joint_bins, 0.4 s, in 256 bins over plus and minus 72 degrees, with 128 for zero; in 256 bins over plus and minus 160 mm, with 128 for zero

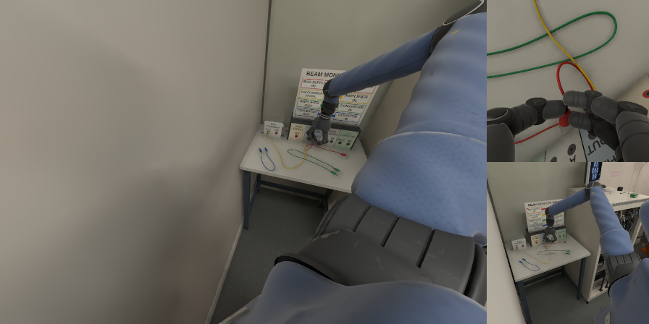R joints -15 115 -25 83 -47 25 103, 523 -971 77, 7 -5 -100, 98 -17 8, 0, tips 0 -15 159, 15 3 159, -15 12 160. Torso joints 687. Base. Head -39 40. Camera 120 -64 662, 60 -47 -65, -62 -78 0

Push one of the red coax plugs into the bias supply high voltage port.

105 130 154 123 122 129 84 0 128 129 127 128 126 127 128 127 128 127 128 128 128 128 128
